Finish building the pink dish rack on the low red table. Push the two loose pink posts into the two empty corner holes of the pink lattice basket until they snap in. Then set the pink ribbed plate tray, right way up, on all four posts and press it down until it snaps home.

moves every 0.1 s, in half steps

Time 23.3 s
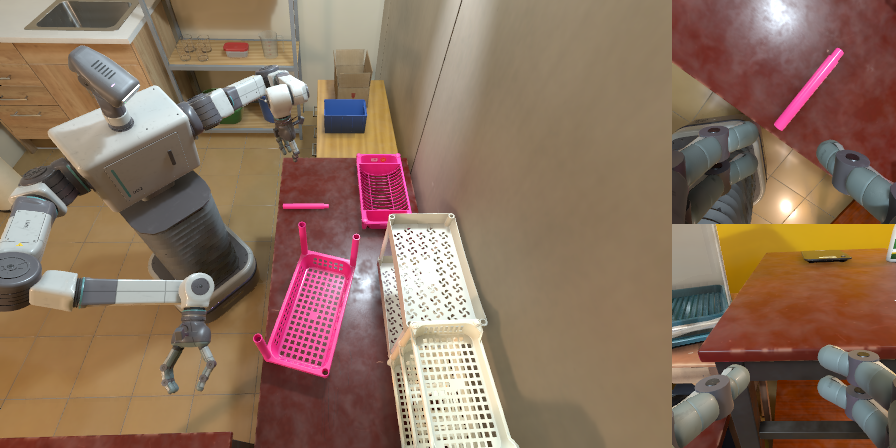C553 R413720288504526404400499495045t500468645i512531647m488531647e321669333 L461715488509600500563494422038t500531646i512475647m488475647e435690574

R488496490500502500500 L481506483497454497500t500496500i500499500m500499500
R495498498 L479506484495454498500t500489498i500505499m500505499
L482508485495452498500t500504502i500493502m500493502
L482510485495452498500
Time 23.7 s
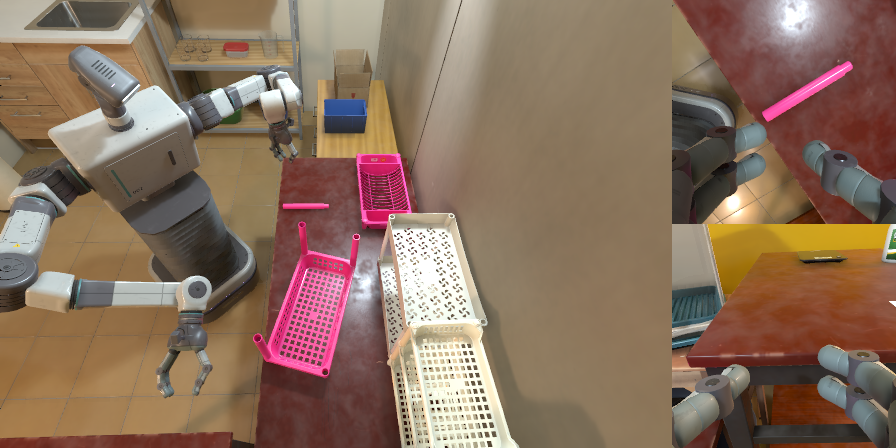C553 R411720286503526404400499496045t500468645i512531647m488531647e320669332 L457717485511599500586491450024t500521644i512480646m488480646e437689573

L482512485495454498500i500495501m500495501
L484512486494454496500
L484512486494452496500
L484514486492452496500
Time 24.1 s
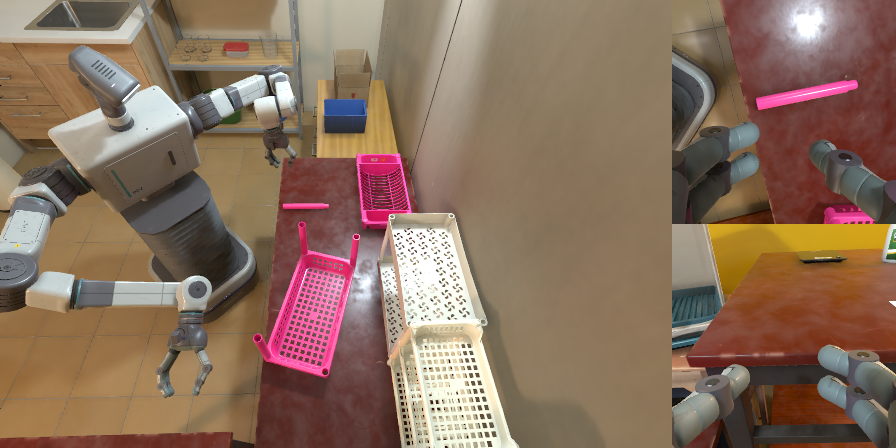C553 R411720286503526404400499496045t500468645i512531647m488531647e321669332 L455720482513599500597487479034t500526646i512475647m488475647e438688572

L485514488493454498500
L485516488493452498500
L488516490494454496500e512488491
L488518490492454496500e509486495
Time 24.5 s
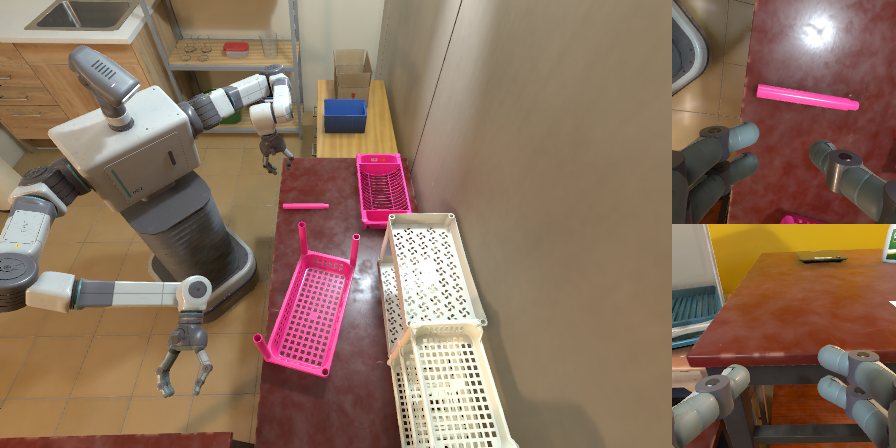C553 R411720286503526404400499496045t500468645i512531647m488531647e321669332 L452725479515599500597485520034t500526646i512475647m488475647e440687571

L488522491492452496500
L491522493492454496500
L493524492492454496500
L493524492490454497500
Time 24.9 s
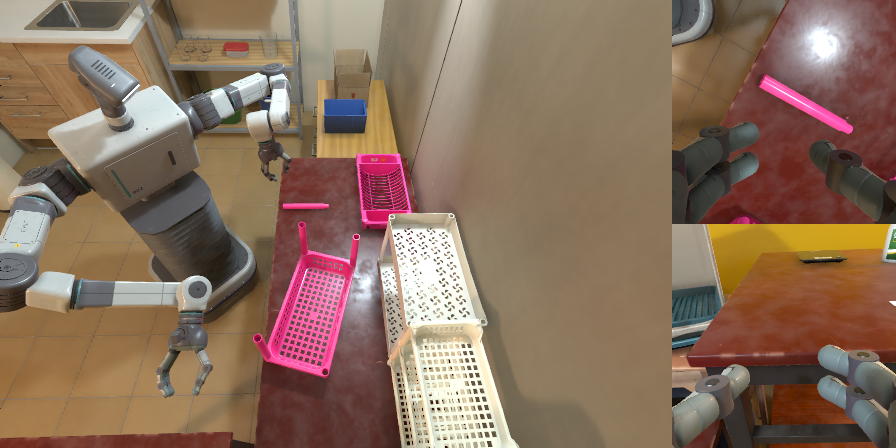C553 R411720286503526404400499496045t500468645i512531647m488531647e321669332 L450729477517598500586485549034t500526646i512475647m488475647e441686570

L496528495490452497500
L499530496490452497500
L499532496490454497500
L499536498490454497500
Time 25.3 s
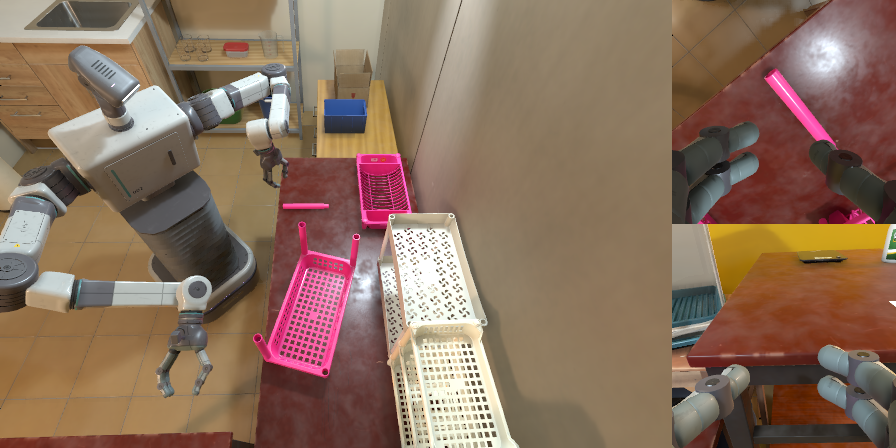C553 R411720286503526404400499496045t500468645i512531647m488531647e321669332 L450736476520598500562487577034t500526646i512475647m488475647e441686570

L503540501490454497500e499512498
L507542502490454497500
L510546505490454495500
L511550507490456495500
